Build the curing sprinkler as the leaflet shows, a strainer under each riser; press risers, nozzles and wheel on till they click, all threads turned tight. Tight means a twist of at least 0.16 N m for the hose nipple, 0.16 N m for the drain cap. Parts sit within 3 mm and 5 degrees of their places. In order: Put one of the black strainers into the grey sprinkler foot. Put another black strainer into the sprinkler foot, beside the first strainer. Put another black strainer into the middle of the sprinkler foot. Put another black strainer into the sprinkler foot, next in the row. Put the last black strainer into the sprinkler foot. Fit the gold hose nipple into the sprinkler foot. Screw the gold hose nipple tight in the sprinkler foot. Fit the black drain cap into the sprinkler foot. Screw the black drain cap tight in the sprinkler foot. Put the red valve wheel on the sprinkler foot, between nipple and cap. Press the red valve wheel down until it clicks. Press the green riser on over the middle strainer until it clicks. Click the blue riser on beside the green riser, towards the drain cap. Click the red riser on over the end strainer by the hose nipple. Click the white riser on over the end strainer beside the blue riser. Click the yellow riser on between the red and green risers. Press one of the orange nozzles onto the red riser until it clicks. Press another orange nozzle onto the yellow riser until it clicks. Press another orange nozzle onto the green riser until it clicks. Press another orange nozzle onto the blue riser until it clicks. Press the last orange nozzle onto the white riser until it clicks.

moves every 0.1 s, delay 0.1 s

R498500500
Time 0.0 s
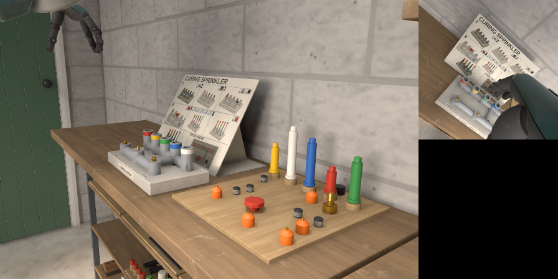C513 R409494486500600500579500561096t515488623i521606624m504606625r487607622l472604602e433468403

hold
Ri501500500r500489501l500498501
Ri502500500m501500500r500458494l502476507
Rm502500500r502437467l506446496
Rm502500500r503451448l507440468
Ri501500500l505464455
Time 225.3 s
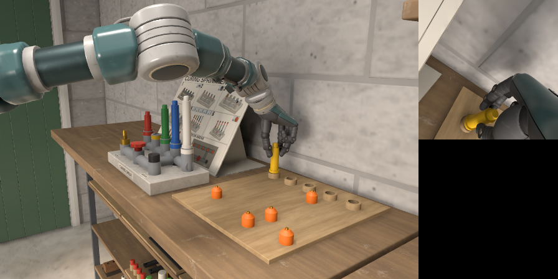C513 R542562475499600500584500554017t515530624i523562626m507562625r490540566l479539559e480496390

R498496499r500500497l501500497
R498491499r500500497
R497481499t500506498m499497499r500500497l500501498
R494469497500499500500r500501498l500501498
R484461494500497500500t501507498i499496499r500501498
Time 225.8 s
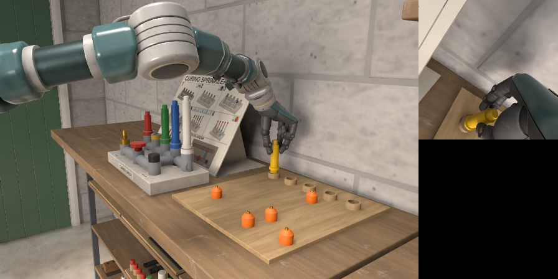C513 R542558475499600500584500554016t515530624i524561626m506562625r490540561l479540555e480495389

R470459491500495500500m500497499l500501498
R459462492500493500500r500501498
R452467495500491500500e495486477
R450471505500490501500
R451475516500489501500
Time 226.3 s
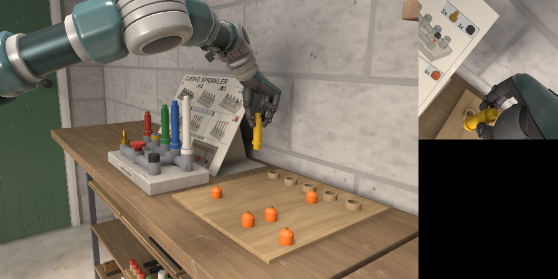C513 R527540471500600500579500561016t515531624i524561626m506562625r490541558l478541552e478485377

R453478527500488501500
R456483535500488501500
R458486539500488501500
R460489541500488500500
R459492541500488500500
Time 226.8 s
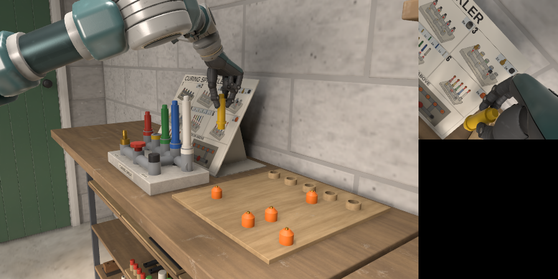C513 R507530482500600500567500574016t515531624i524561626m506562625r490541558l478541552e477484382

R457496540500488500500e503522537
R454499536500489500500e502525536
R451501531501489500500e501527534
R449504525501491500500
R449507520500492500500
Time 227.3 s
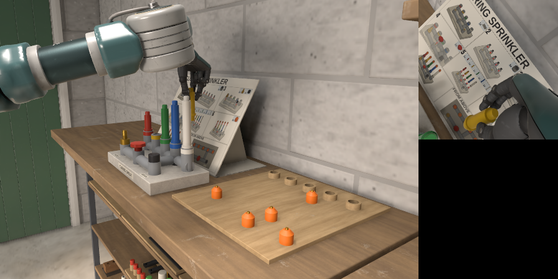C513 R483528503500600500549500587016t515531624i524561626m506562625r490541558l478541552e478494400

R452510514500493500500e497549533
R457514509500495500500e495556530
R464515506501496501500e493542521
R477514502e496518509
R489511499e500500499
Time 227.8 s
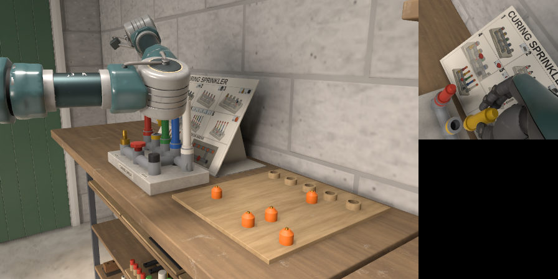C513 R460534511500600500539500592016t515531624i524561626m506562625r490541558l478541552e476516414

R497506498e501496497
R499502499500500500500e501498499
Re500500501
hold
hold
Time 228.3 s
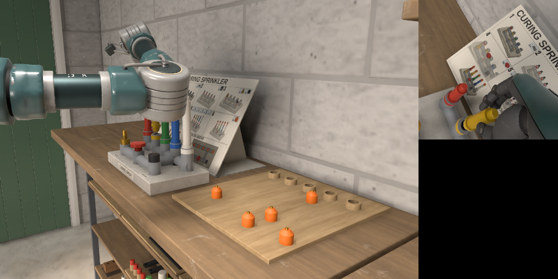C513 R458537511500600500539500592016t515531624i524561626m506562625r490541558l478541552e476516414

hold
hold
R499498498
hold
hold
hold
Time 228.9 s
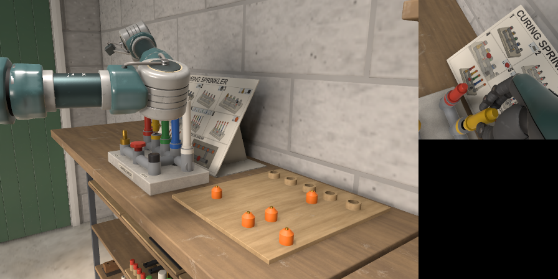C513 R458537510500600500538500592016t515531624i524561626m506562625r490541558l478541552e476515414

R500501499502500500500
R501503498
R501505496502500500500e502465487
R499507498501500501500e501484492
R500508499t500506498i499495498r499501500e500492497
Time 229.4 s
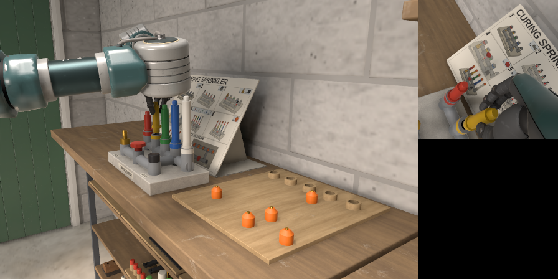C513 R458538510500600502538499592016t515531624i524561626m506562625r490541558l478541552e478504409

R499509499e500497499
R499506499
hold
hold
hold
R499499500t502514497i499493498m500495498
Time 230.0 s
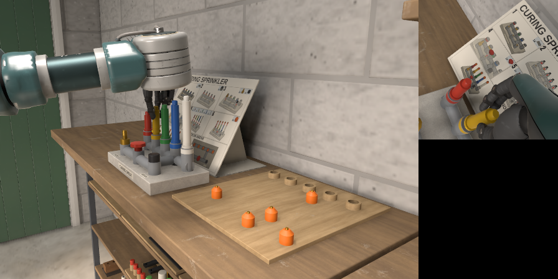C513 R458542510499600502538499592016t514530624i523560625m506561625r489542558l478541552e478502408

Rt503523492i498489496m500490495
R499501500t503527490i498486495m500488495r500500499
R499502499r500501499l500500499
R499504499t503526490m499488495
R499505499r500501499
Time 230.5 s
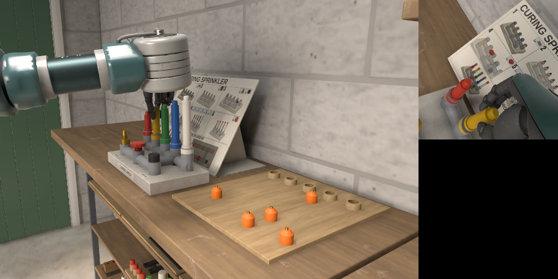C513 R458543511499600502538499592014t514532624i524560625m507561625r490542557l478541552e478503408

R499507499t504526490m499487494
R499508498
R499511499
R500513500
R500514500
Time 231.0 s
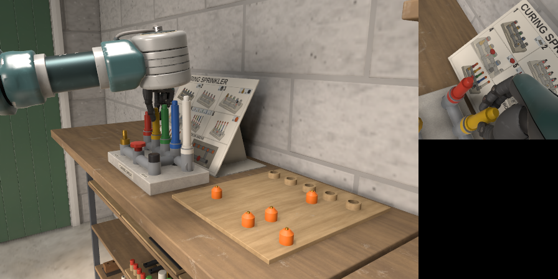C513 R458544510499600503538497592013t514532624i524560625m507561625r490543556l478541551e478502408

R500512500
R500507500
R499502500
R499500500
R499498500
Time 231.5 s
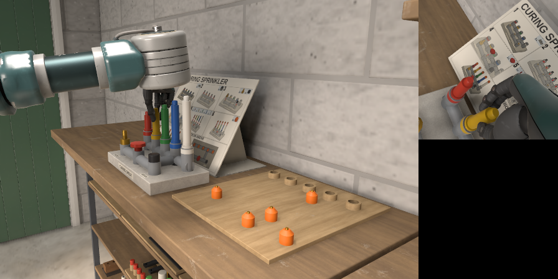C513 R458544510499600503538498592013t514532624i524560625m507561625r490543556l478541551e478502408

hold
Rt504525491i497488496m498489495r500500499
hold
Rt503523491i498489496
Rt504523492m500490496
Rt502512497i499495498m500495498
Rt501500500i499500500m501500500
Rt500499500i499501500m500501500
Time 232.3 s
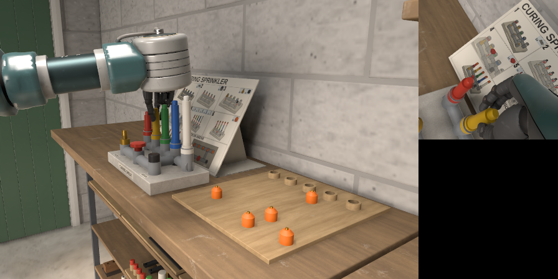C513 R458544511499600502538499592015t514531624i524560625m505560625r490543556l478541551e478502408

Rt500499500i500502500m500502500
Rt500499500i500502500m499502500
Rt500499500i500503500m500503500
Rt501493499i500509500m500508500r500499504l500500502
Rt501492500l500499503
Rt501495500m501505500r500498507l501498506
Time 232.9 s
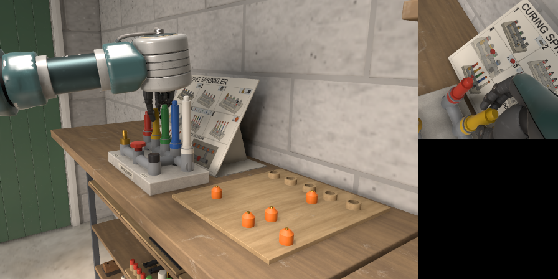C513 R458544511499600502538499592024t514526624i523565625m505566625r490543557l478541552e478502408

Rt501499500m501502500
Rr500500503l500500503
Rr500500502l500500502
R499496499r500500502
R499491499
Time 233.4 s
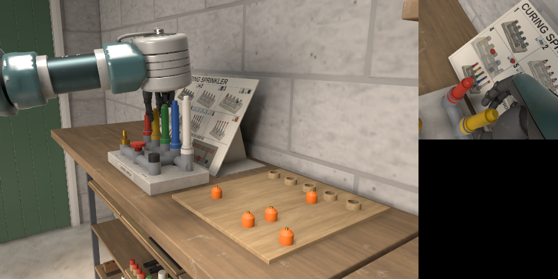C513 R458543511499600502538499592034t515522624i523571625m506571625r490541564l478539558e478502408

R499481499r500499501l501500501
R499470499e499501503
R505462497500501500500e498489501
R516459494500503500500e498482498
R527466490500505500500e500484491
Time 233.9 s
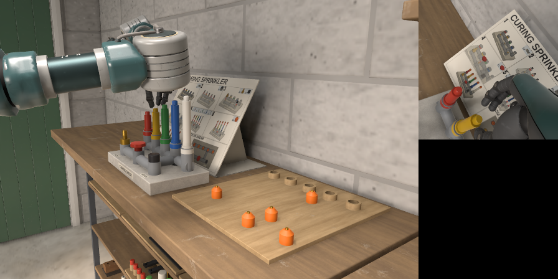C513 R459531510499600502539499592034t515522624i523571625m506571625r490540566l479539559e477502409

R535482486500506500500e502485484
R540495482500507500500
R543505477500508499500
R544513472500509499500
R542519468500511500500
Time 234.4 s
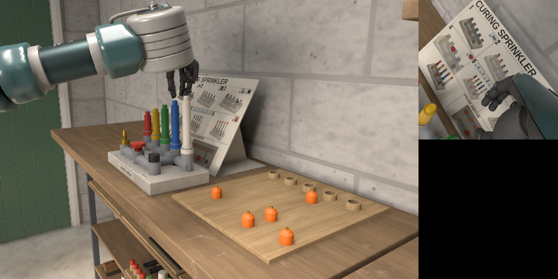C513 R479526503499600502550499587034t515522624i523571625m506571625r490540566l479539559e478493400

R539522465499512500500
R534525463499513500500
R530527461499513499500
R525527458500513499500
R521527456500513500500
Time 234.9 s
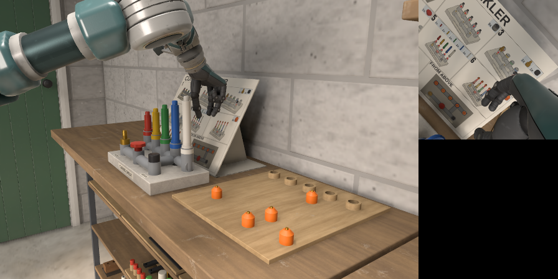C513 R497539485500600501567499574034t515522624i523571625m506571625r490540566l479539559e477484383

R517527454499513500500
R513527453499513500500e494493475
R508527452499512499500e495499472
R504526451500511500500e495501471
R500524450500510500500e492497471
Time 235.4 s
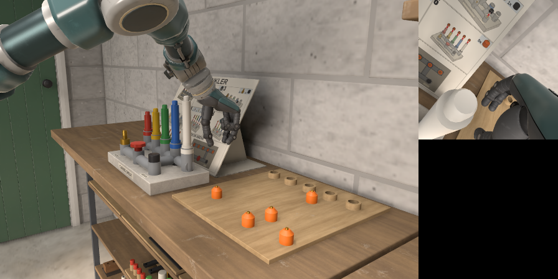C513 R505553461500600501582499558034t515522624i523571625m506571625r490540566l479539559e474479369

R497522450499509500500e490494472
R493520456499507500500e490496476
R492518465499505500500e493499481
R494516480
R497513492
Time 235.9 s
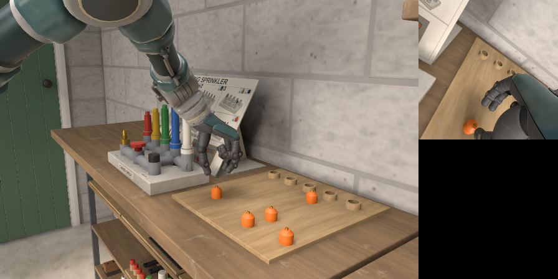C513 R503563440500600501588499547034t515522624i523571625m506571625r490540566l479539559e469477354

R499508499
hold
hold
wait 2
R499500501
R499501502
